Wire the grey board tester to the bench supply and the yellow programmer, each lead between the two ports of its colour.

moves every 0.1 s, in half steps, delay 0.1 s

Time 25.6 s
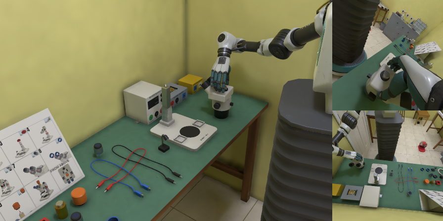C531 R561673588504599488461491408082t515497624i521597626m504592625r488590622l472612596e615616561

R505458482507506503500t500505500l499496503
R504452478510506503500m500499500l499496503
R504458478510506503500t501501500l500496503
R503470483507504503500l501492505
R502484489l500493504
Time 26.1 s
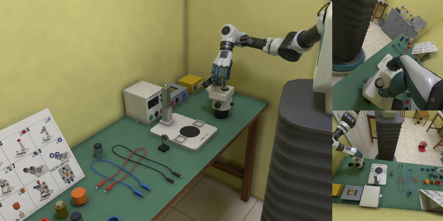C531 R561664584502600495457496410072t515504624i521590626m504590625r488590621l471605602e626619561

Rl500492504
Rl501492504
hold
hold
hold
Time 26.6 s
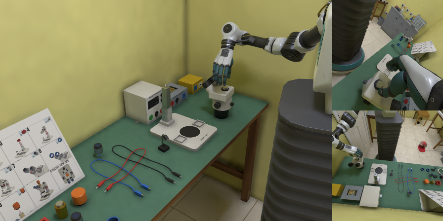C531 R561663584502600495456496410072t515503624i521590626m504590625r488590621l472592608e627619561

hold
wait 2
R500498503t500489500i500511500m500512500r500511500l499511495
R497500507503502500500t500479496i500523494m500524496r500524496l500517491
R494502509t500473491i499527488m500531488r500533487l499526483
R494502512506502501500t499473485i500527482m500526485r500528483l497524481
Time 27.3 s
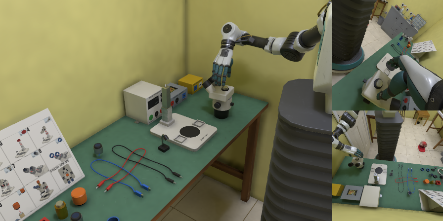C531 R561664585501600496456497410096t515483621i521612620m504614621r488614617l473607601e626618561

R492502513t500480486i500518487r500516488l497516486
R492502513506502501500t500490491m500508493
R494502512l499505495
R495502511504502502500t500499497l499503496
Rt500499499
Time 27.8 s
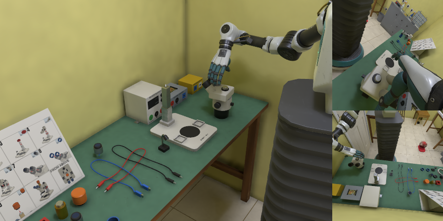C531 R559665589500600499454500411096t515464607i521629607m504630608r488630605l470623586e623617562

hold
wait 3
R500508497
R500520497
R500536497
R502546496
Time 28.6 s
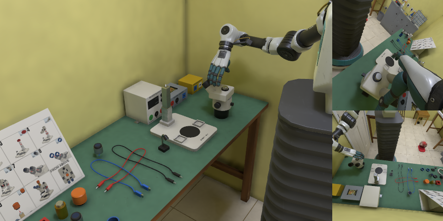C531 R559669589500600500454500411096t515464606i521629607m504630608r488630605l470623586e622618561

R502548496
R500542497
R500532497
R500524497
hold
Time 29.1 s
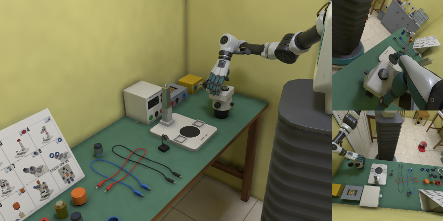C531 R559680589500600499454500411096t515464606i521629607m504630608r488630605l470623586e619620559

R500502497
hold
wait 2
Rt500505505i500495505m500495505r500495504l502495506
hold
Ri500494505m500495504r500495504l501495505
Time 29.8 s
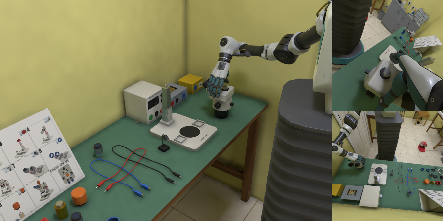C531 R559681589500600500454500411096t515467610i521626611m504627612r488627608l471618591e619620559

Rt500503502i500493505m500494504r500496504l500495505
Rt500503502i500493505m500495504r500496504l500494505
Rt500503502i500494504m500495504r500495504l500495504
Rt500503502i500494504m500495504r500494504l500495503
Rt500503502i500495503m500495503r500494504l500495503
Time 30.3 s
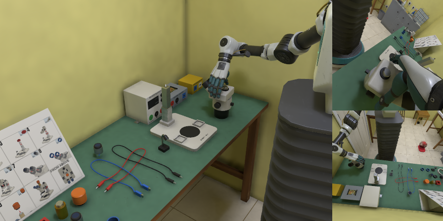C531 R559681589500600500454500411096t515472613i521617617m504620617r488620613l472610598e619620559

Rt500504502i500495503m500495503r500495503l500495504
Rt500504503i500495503m500495503r500495503l500496503
Rt500505503i500495503m500496503r500495503
Rt500505503i500495503m500496503r500496503l500498502
Rt500505503i500495503m500495503r500496503
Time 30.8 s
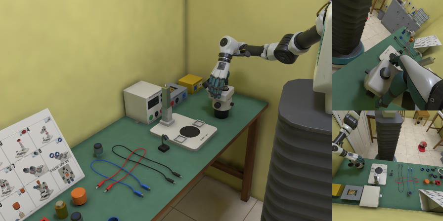C531 R559681589500600500454500411096t515479618i521610622m504612623r488611619l472604602e619620559

Ri500499500m500495503r500495502l500498501
Rt500505503m500494502r500494501l500496502
Rt500506503m500494501r500495501l500495502
Rt500503502m500495500r500494500l500499501
Rt500501500m500496500r500494500
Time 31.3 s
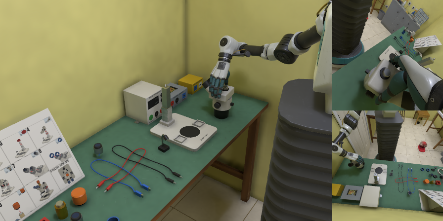C531 R559681589500600500454500411096t516483621i521609622m504604625r488603621l473597606e619620559

Rt499512503i500496501m500499500r500499500l499504498
Rt499513504l499504498
Rt499515505i500496502m500498500r500499501l499503499
Rt499513505m500495501l499501500
Ri500493503
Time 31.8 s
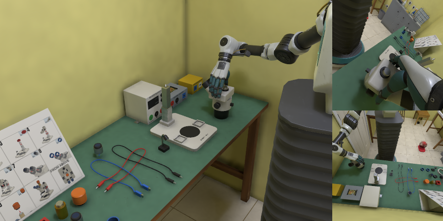C531 R559681589500600500454500411096t516485621i521611622m504606625r488604621l472600605e619620559

hold
Rt499512503i500491503m501494500l500501499
R502500499
R502494499
R502488499500498500500
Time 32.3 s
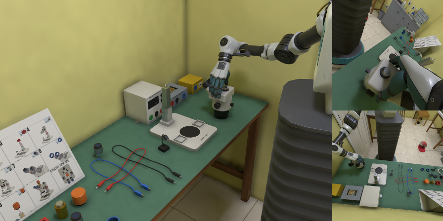C531 R559681589500600500454500411096t516487622i521609622m504605625r488603622l473598605e619620559

R500478500t498512503i500492503m500494501r500497501l498502499
R500470500t498513504i500491503m500493501
R500468497t498517504i500491503m500490501l499500500
R502472496t498517504i500490503m500490500
R502480496t499517504m500490500r500497500
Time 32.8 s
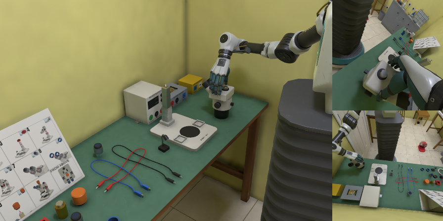C531 R559676589500600500455500411096t515492624i521604625m504602626r488601622l473596606e620619560

Rt501514502i499492502r500500499l499500500
R502500499t501504500i500497501m500498500
Rt501502499i500499500m500499500r499500500
Rt500501499i500499500m500499500r500498500l500501500
Rt500503499i500497500m500497500l500499500
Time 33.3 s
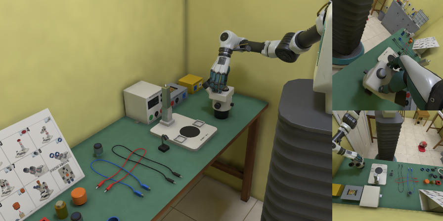C531 R559675590500600500455500411071t515508626i521595627m504593625r487599622l472594607e621619560

R500496497t500506500i500496500m500496500
Rt500508500i500495500m500496500r500498500l500499501
Rt501509499i500495500m500496500l500498501
Rt501508499i500495500m500496500r500498500
Rt501509498i500494499m500495499r500498500l500495502
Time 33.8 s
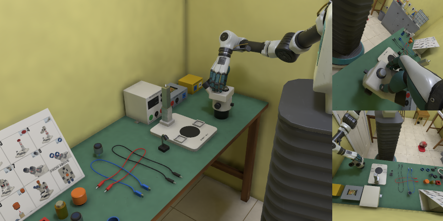C531 R559675590500600500455500411054t516518626i521587627m504587625r488596622l473592608e621619560

Rt501514496i500487498m500488499r500497500
Rt500513496i500488498m500488499l500498501
Rt500507498i500491499m500489500r500498500l500501500
Rt499498501m500493500
Rt499495502m500495500
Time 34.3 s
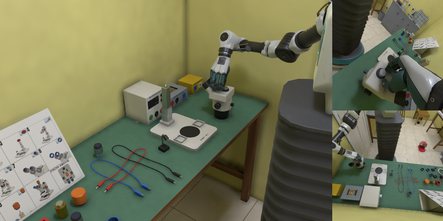C531 R559675589500600500455500411026t516532622i521573625m504573625r488593622l473590609e621619560

Rt499497501i500499500m500496500r500499500
Rt499500500i500498500m500497500l500499500
Rt500501500m500498500
Rt500502500i500498500m500498500r500499500
Ri500498500l500498501
Ri500497500
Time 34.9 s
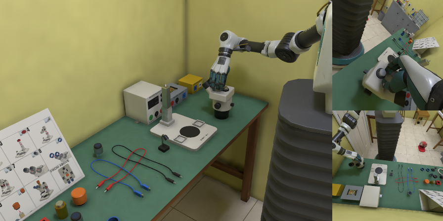C531 R559675590500600500455500411025t515529623i521571625m504567624r488592622l473590609e621619560

Rt500501500m500499500r500499500l500499500
Rm500498500l500501500
Rt500502499i500498499
Ri500498499r500499500l499503499
Rt500502500i500498500m500499500
Rt500502500i500498500
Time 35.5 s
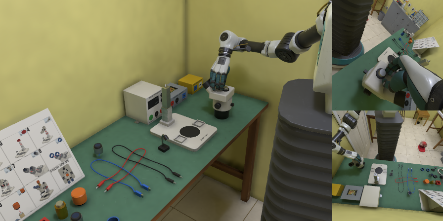C531 R559675590500600499455499411018t516533623i521568625m504564624r488590622l473588609e621619560

Rt500500501
Rt500501500i500498500m500499500r500499500
Rt500502500i500497500
Rt500504499i500496499m500498500
Rt500504499i500496499m500498500r500499500
R500494497t500496501i500503500m500505501r500503500l499505498
R500490497t498469503i501526500m499529501r499515498l499512495
R504484495t498449498i500543496m500546497r500526493l499525486
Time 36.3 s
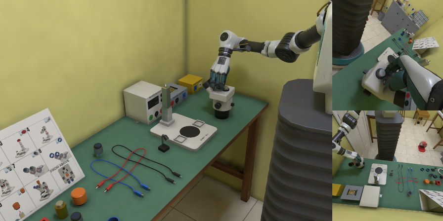C531 R559674590500600500455500411019t516533623i521569625m504566625r488592622l473590609e621619560

R503482490t499449491i500543491m500543493r500522494
R505482489t500467490i500528491r500516494
R505484489t500485493m500515494r500507497l500505496
R504488492t501495497l499504496
hold
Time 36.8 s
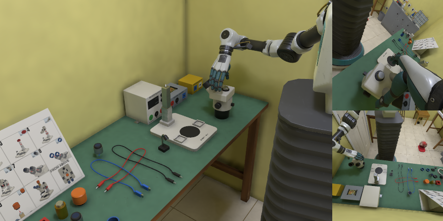C531 R559671588500600500455500411096t514475616i521619616m504618618r488620614l472614595e624619560

hold
hold
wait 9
R502508496502504499500
R502520496502508499500
R505530497500510500500
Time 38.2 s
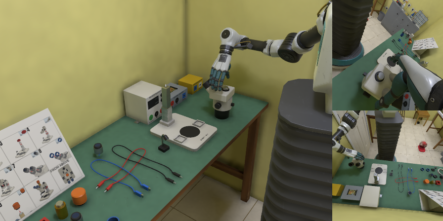C531 R559672588500600500454500411096t515475615i521620616m504620617r488620613l472614595e624619560

R505534497501508502500
R503532498
R500524497500502500500
R500510497
hold
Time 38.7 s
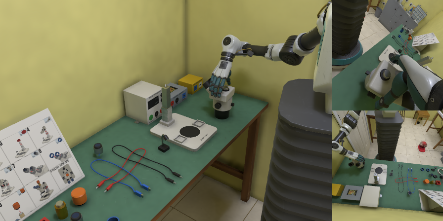C531 R560680588500600500449500414096t515475615i521620616m504620617r488620613l472614595e624622558

hold
Rt500502502i500493505m500495504r500495504l500495504
Rt500505503i500493504
Ri500491505m500494504r500494504l500491507
Ri500492504m500494503r500493504l500492505
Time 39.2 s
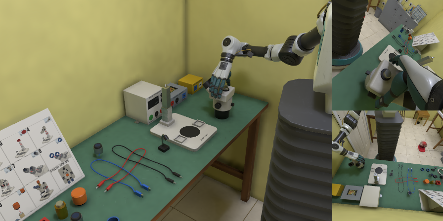C531 R560681588500600500449500414096t515479618i521612621m504615621r488615617l472607600e624622558

Rt500502501m500494503r500493503
Rt500502502i500494503m500494503r500494503l500498501
Rt500503502i500499500m500495502r500494502
Rt500505503m500495502
Rt500506503m500496501r500495500l499504498
